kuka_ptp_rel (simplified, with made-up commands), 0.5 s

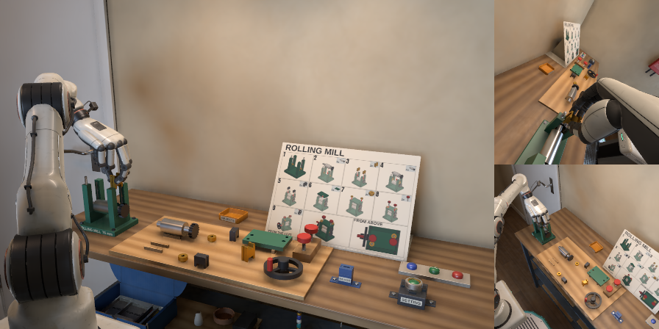R joints -43 40 59 -81 133 81, 592 308 177, 5 -5 -100, 4 -100 6, 13, tips 21 51 175, 33 85 178, 9 85 177, -15 61 79, -31 60 72. Torso joints 502. Base. Camera -454 -642 609, 87 41 -28, 43 -90 0

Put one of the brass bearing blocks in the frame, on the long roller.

PTP_REL {A1 0.16, A2 -0.49, A3 1.30, A4 0.95, A5 -1.35, A6 1.21}
GRIP(0.0)
